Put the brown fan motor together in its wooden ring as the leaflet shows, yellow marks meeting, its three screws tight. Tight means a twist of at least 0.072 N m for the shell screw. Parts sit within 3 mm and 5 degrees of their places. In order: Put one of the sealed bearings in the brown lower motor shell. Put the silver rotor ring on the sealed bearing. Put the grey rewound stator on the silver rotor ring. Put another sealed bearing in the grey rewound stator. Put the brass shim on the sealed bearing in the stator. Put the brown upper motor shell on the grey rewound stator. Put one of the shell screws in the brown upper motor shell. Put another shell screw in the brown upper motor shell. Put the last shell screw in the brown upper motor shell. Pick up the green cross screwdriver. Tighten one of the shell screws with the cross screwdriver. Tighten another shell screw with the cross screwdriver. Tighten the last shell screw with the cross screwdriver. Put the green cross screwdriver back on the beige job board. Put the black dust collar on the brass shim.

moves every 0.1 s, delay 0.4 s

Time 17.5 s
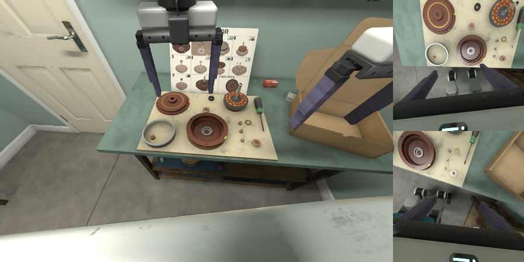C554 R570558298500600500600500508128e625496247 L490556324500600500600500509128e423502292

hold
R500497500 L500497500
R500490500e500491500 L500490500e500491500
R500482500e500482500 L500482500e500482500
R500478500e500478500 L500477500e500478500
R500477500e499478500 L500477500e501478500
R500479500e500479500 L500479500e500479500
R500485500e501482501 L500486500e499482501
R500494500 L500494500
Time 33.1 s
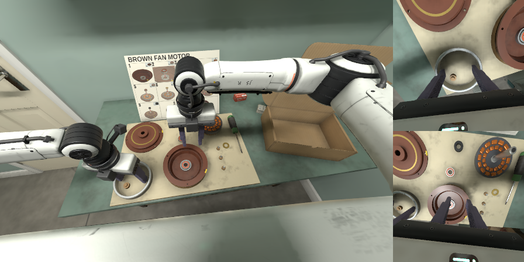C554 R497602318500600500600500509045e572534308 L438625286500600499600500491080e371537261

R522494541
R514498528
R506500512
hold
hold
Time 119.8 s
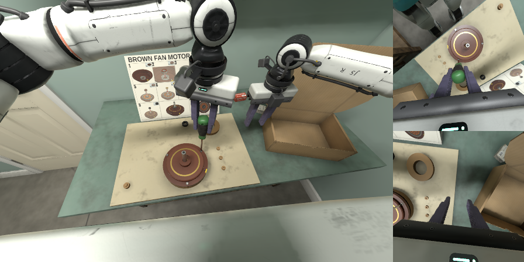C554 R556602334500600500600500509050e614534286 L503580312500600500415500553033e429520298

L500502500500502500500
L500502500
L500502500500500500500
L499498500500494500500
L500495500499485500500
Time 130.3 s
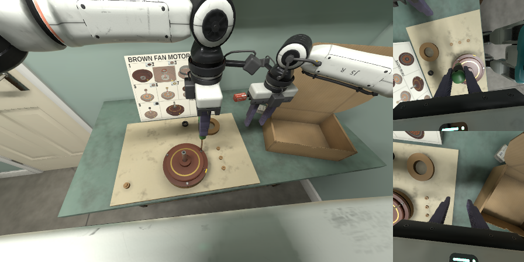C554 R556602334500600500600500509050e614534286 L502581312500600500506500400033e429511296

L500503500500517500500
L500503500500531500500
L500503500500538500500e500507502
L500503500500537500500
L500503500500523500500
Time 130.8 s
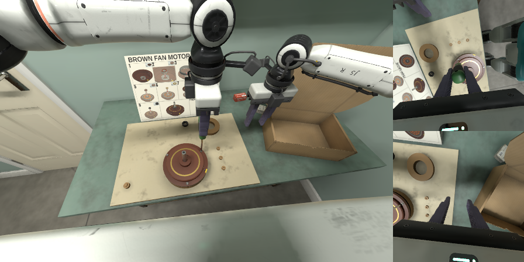C554 R556602334500600500600500509050e614534286 L502581312500600500500500400033e429510296

L500503500500509500500
hold
hold
L499495498500491500500
L498488495500477500500e497488496
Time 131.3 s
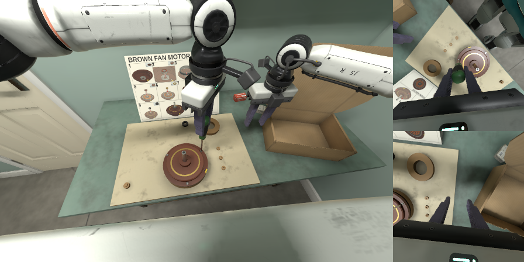C554 R556602334500600500600500509050e614534286 L503581312500600500451500413033e429513297

L495485489499463500500e494483494
L493489483499453500500e493484494
L492494481500448500500e490484493
L491496480500447501500e491483492
L491497480499447500500e492483491
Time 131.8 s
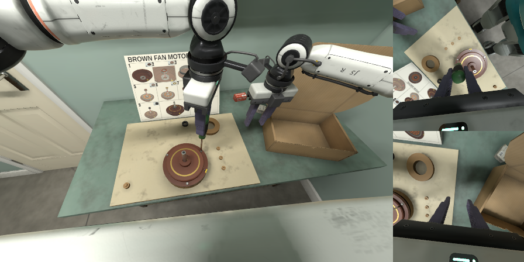C555 R556602334500600500600500509050e614534286 L502577310500600500473500404033e429511296

L492498480499447500500e492483491
L492499480500447500500e493483490
L492500480500447500500e494482489
L492500480499447500500e495481488
L492500481499447500500e496480487
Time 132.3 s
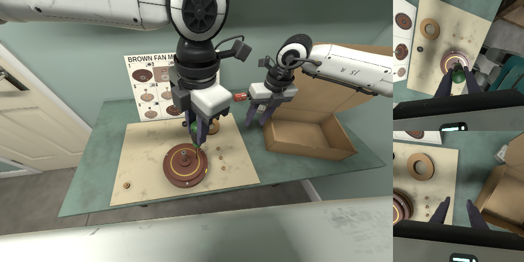C554 R556602334500600500600500509050e614534286 L497575298500600500573500432033e423499290

L492502480500447500500e498480486
L492504480500447500500e499479485
L492506480499447500500e501479484
L493506482499451500500
L496506489500470500500
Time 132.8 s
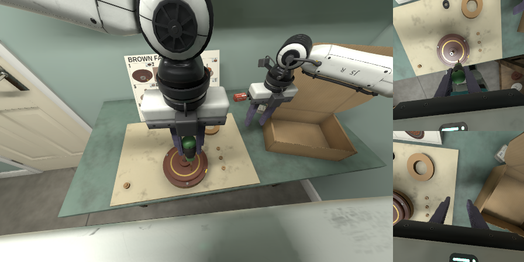C555 R556602334500600500600500509050e614534286 L492575287500600500596500527033e420488283

L498507496500490500500
L500507500
L500506500
L500504500
hold
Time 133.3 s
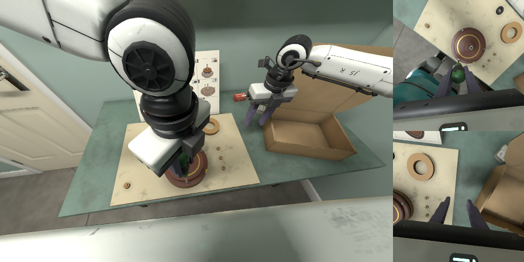C554 R556602334500600500600500509050e614534286 L489579280500600500558500581033e421481278

hold
L500504500499516500500
L500504500500532500500
L500503500500538500500
L499503500499539500500e496514509
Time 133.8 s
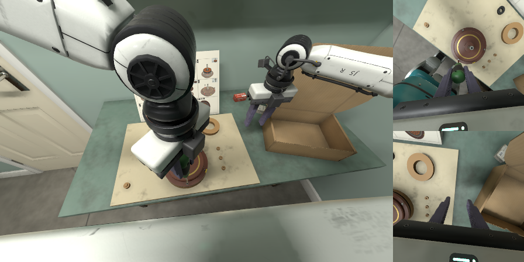C554 R556602334500600500600500509050e614534286 L490580280500600500558500581033e421481278

L499504500499539500500
L499504500500539500500
L500504500500539500500
L500504501499538500500
L499503501499538500500e497513507
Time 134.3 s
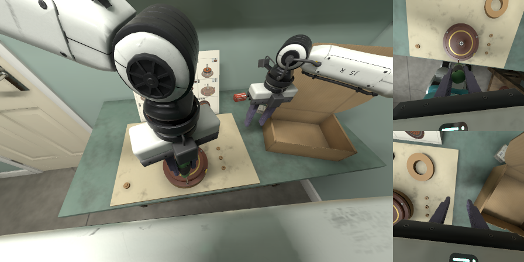C554 R556602334500600500600500509050e614534286 L490580280500600500594500534033e419487282

L499503500500539500500
L500503500500539500500
L500503500500540500500
L500503500499545500500e498513506
L499502500499551500500
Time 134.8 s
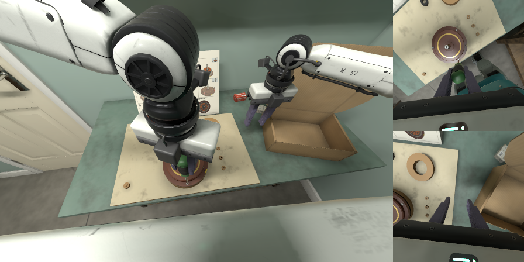C555 R556602334500600500600500509050e614534286 L489580280500600500593500463033e417494286

L500502500499553500500
L500502500499554500500e498516507
L500502500499554500500
L499502500499554499500
L499502500499554499500e498514504
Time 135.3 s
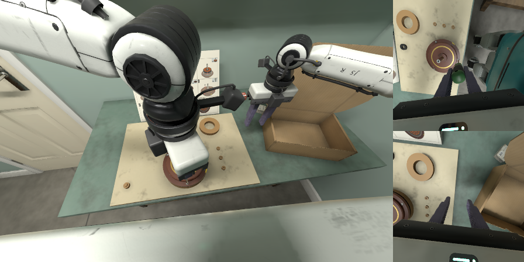C554 R556602334500600500600500509050e614534286 L490580280499600500523500403032e416503290

L500502500500554500500
L500502499500554500500
L500502500499554500500
L500502500499554500500e500512503
L500502500499554500500
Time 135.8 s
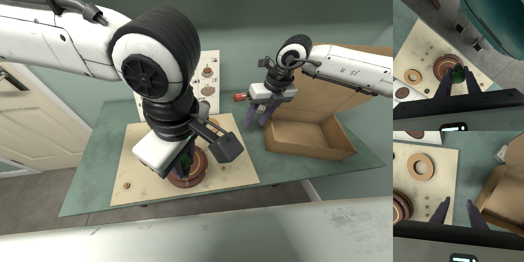C554 R556602334500600500600500509050e614534286 L490580280500600500437500423032e416509293

L500502500499554500500
L499502500499554499500
L499502499499554499500e499512502
L500502499500554500500
L500502499500554500500
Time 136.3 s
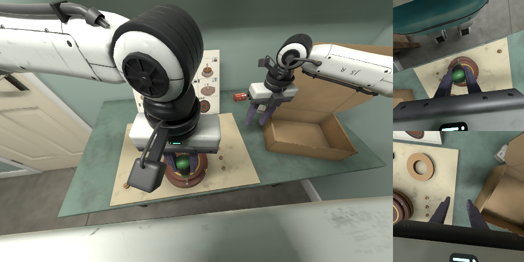C554 R556601334500600500600500509050e614534286 L490580280499600500403499524032e417517295

L500502500499550500500
L499502500499531500500
L499502500499511500500
hold
L500502500
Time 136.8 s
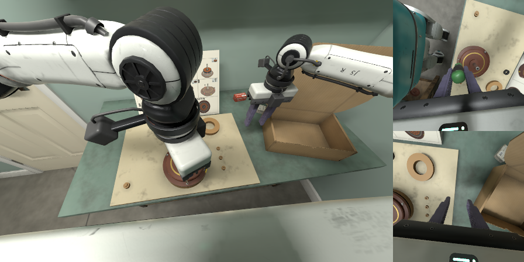C554 R556602334500600500600500509050e614534286 L490580280500600500467500594032e417523296

L500501500
L500498500499494500500e499494499
L500495500500484500500
L500495500500467500500
L500497500500452500500
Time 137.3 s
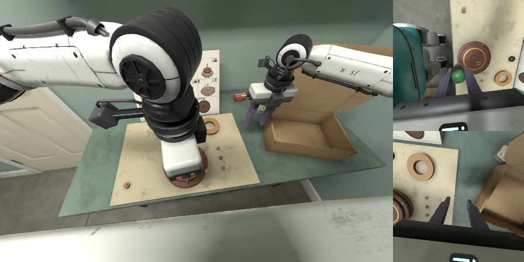C554 R556602334500600500600500509050e614534286 L490580280500600500476500597033e417524296

L500499500500445500500
L500500500500443500500e498485496
L500500500500443501500
L500499501500444501500
L500499500500444500500
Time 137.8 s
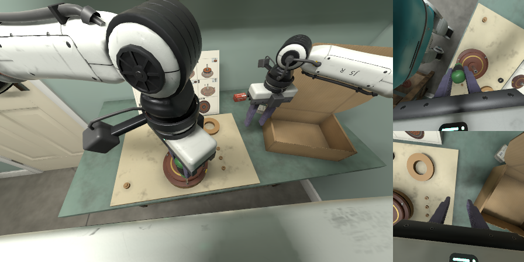C554 R556602334500600500600500509050e614534286 L490579280500600500426500568033e417520296

L500500500501443500500e498486496
L500500500501443500500
L499500500500444500500e499484494
L499500500499444500500
L500499500500443500500
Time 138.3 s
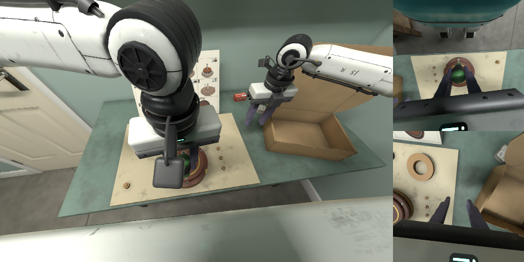C555 R556602334500600500600500509050e614534286 L490578280500600500410500456033e416511293

L500499500500443501500e502483494
L500500500500443501500
L500500500500443500500
L500500500500444500500e501482491
L500500500500444500500
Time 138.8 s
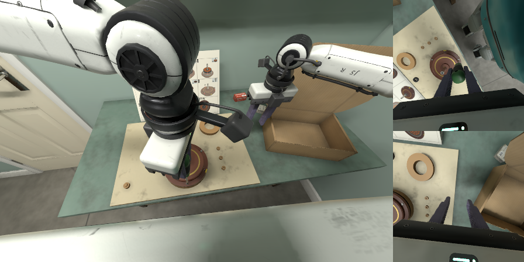C555 R556602334500600500600500509050e614534286 L489578280500600500486500401033e415504291

L500499500500443500500
L500499499500443500500e504481489
L500500499500444500500
L500500500500444500500
L500500500500447500500e507481488
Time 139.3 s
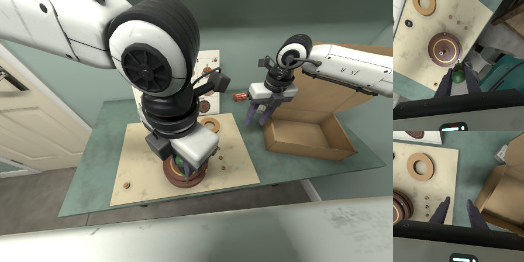C554 R556602334500600500600500509050e614534286 L489578280500600500581500442033e417495287

L500503500500467500500
L500505500
L500505500500500500500
L500504500500504500500
L500504500500509500500
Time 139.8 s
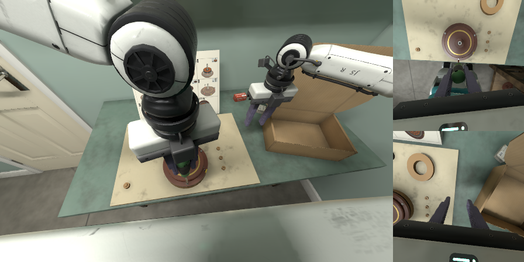C555 R556602334500600500600500509050e614534286 L490579280500600500592500539033e419485280

L499504500500516500500
L499503500500527500500
L500503500500538500500
L500503500499549500500e496517510
L499503501499556500500
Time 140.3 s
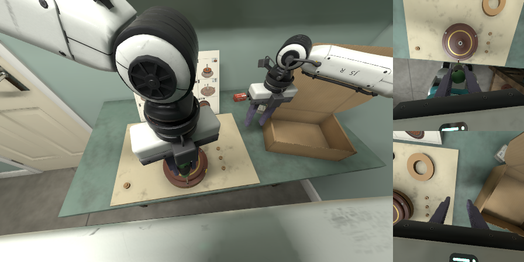C554 R556602334500600500600500509050e614534286 L490580280500600500594500533033e420485281

L499503500499558500500
L500503500500558500500e496518510
L500503500500559500500
L500502500499559500500
L500502501499559500500e497518508
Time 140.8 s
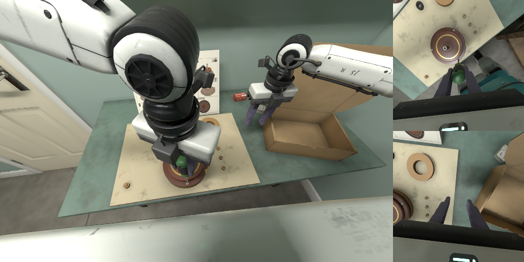C554 R556602334500600500600500509050e614534286 L489580280500600500587500451032e418492285

L499502500499559499500
L500502500500559499500
L500502500500559500500e500516506
L500502500499559500500
L500502500499559500500e499515505
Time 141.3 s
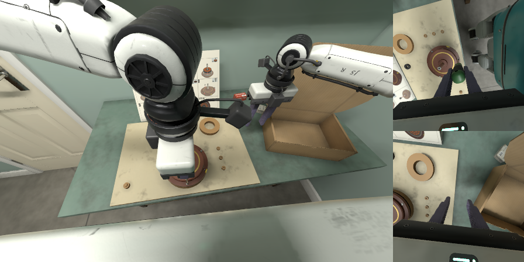C555 R556602334500600500600500509050e614534286 L490580280499600500495500400032e416502290

L500502500499559499500
L500502500500559499500
L500502500500558500500e500514504
L500502500499558500500
L500502500499559500500e500513503
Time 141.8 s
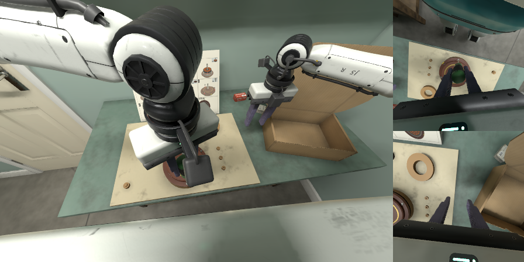C554 R556602334500600500600500509050e614534286 L490580280500600500408500460032e416510293

L500502500499559499500
L499502500500559500500
L500502500500555500500e502510502
L500502500499534500500
L500502500499512500500
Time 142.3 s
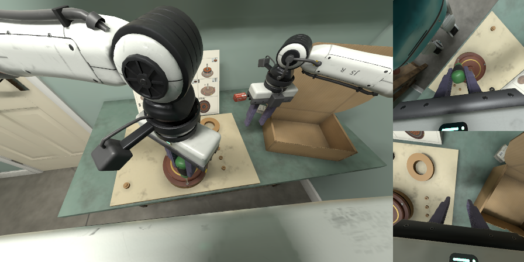C554 R556602334500600500600500509050e614534286 L490580280500600500423500564032e416517295

hold
L499502500500501500500
L499501500500500500500
L500498500500494500500
L500495500500485500500
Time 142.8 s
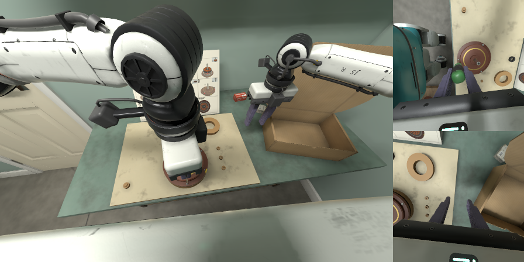C554 R556601334500600500600500509050e614534286 L490580280500600500476500597033e417521296

L500495500500467500500
L500497500500451500500
L500499500500445500500e498486497
L500500501500444500500
L500500500500444500500
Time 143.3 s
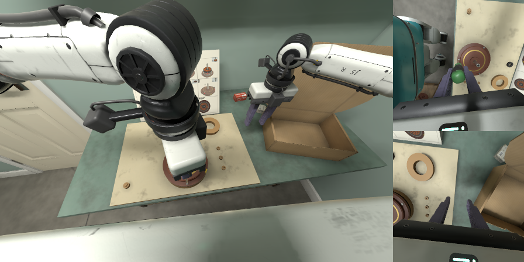C554 R556601334500600500600500509050e614534286 L490578280500600500451500587033e416519295

L500499500500443500500e499486496
L500499500500443501500
L500500500500443500500e500485495
L500500500500444500500
L499500500500444500500
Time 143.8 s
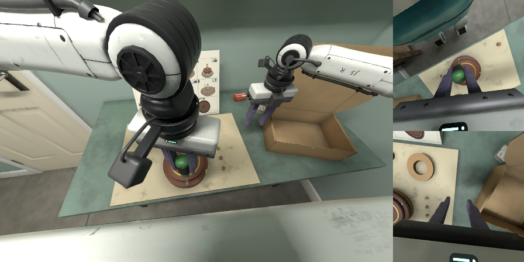C555 R556602334500600500600500509050e614534286 L490579280500600500400500498033e416512294

L500500500500443500500e500482493
L500500500500443501500
L500499500500443501500
L500499500500443500500
L500500500500444500500e501482491
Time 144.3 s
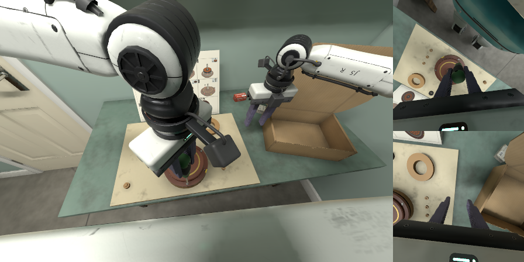C555 R556602334500600500600500509050e614534286 L490579280500600500455500411033e415504291

L499500500500444500500
L500499500500443500500
L500500499500443500500e504481490
L500500500500444500500
L500499500500444500500e506480487
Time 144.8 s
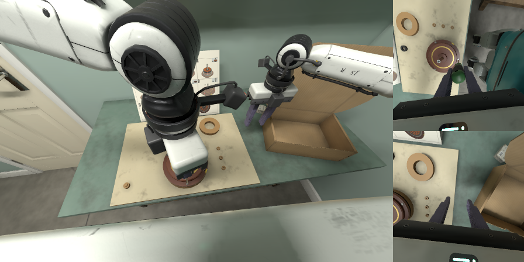C554 R556602334500600500600500509050e614534286 L489578280500600500558500419033e417494286

L500500500500443500500
L500500500500447500500
L500503500500468500500
L500505500500489500500
L500505500500500500500
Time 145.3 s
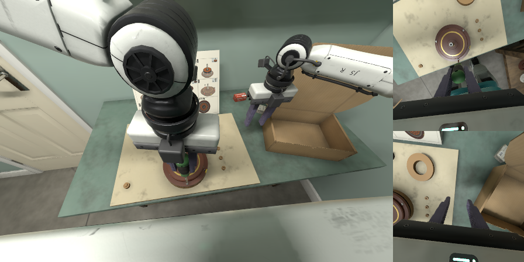C554 R556602334500600500600500509050e614534286 L489579280500600500600500503033e419486281

L500504500500504500500
L500504500500509500500
L500504500500516500500e499504503
L499503500500527500500e497508506
L499503500500538500500
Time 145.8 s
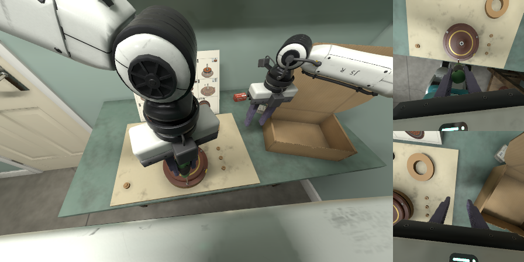C554 R556602334500600500600500509050e614534286 L490580280500600500591500541032e421482279

L499503500500549500500
L500503500499556500500e494520512
L500503501499558500500
L500503500499559500500
L499503500500559499500e495520510
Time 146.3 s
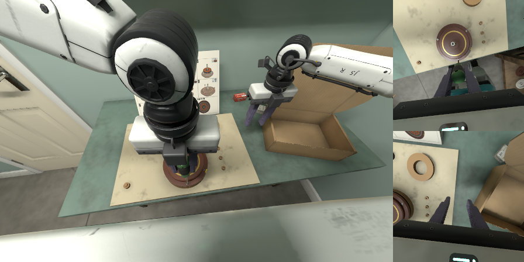C554 R556602334500600500600500509050e614534286 L490580280500600500600500493032e420486282

L499503500500559499500
L500503500500559500500e498518508
L500502501499559500500
L500502501499559500500e498517507
L500502500500559500500
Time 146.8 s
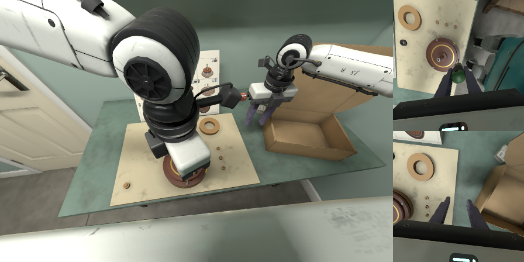C554 R556602334500600500600500509050e614534286 L489580280500600500539500408032e417496287

L500502499500559499500
L500502500499559499500e498516505
L500502500499559500500
L500502500500559500500
L500502500500559499500e499516504
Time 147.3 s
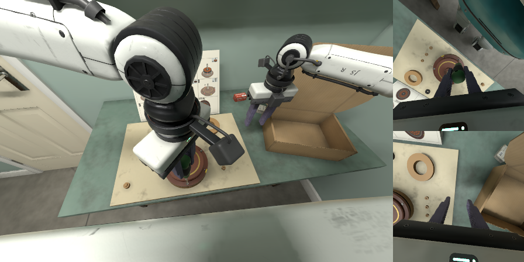C554 R556602334500600500600500509050e614534286 L490580280500600500426500432032e416507292

L499502500499558499500
L500502500499559500500
L500502500499559500500e501513503
L500502500499559500500
L499502500500555499500
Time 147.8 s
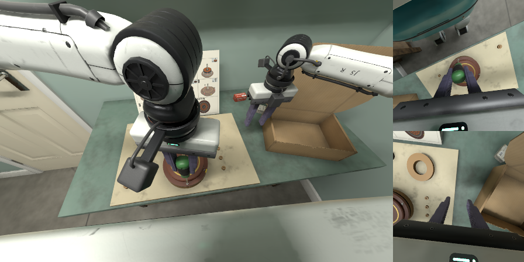C554 R556602334500600500600500509050e614534286 L490580280500600500407500535032e416515294

L499502500500534499500
L500502500499512500500
hold
L500502500500501500500
hold
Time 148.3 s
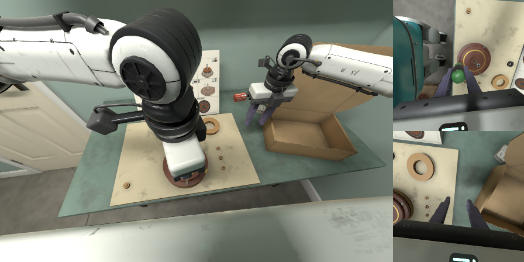C554 R556602334500600500600500509050e614534286 L490580280500600500475500597032e416520296

L500501500500499500500
L500498500500494500500
L500495500500485500500e499490498
L500494500500467500500
L500497500500451500500
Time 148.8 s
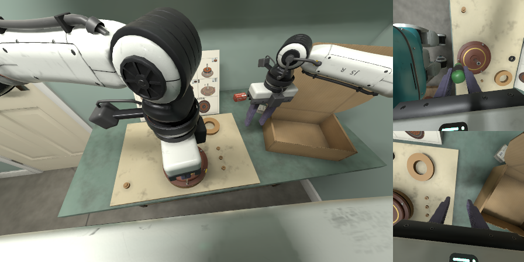C554 R556602334500600500600500509050e614534286 L490580280500600500476500597032e417521296

L500500500500445500500
L500500501500444500500e499486496
L500500500500444500500
L500499500500443500500
L499500500500443500500e499485495
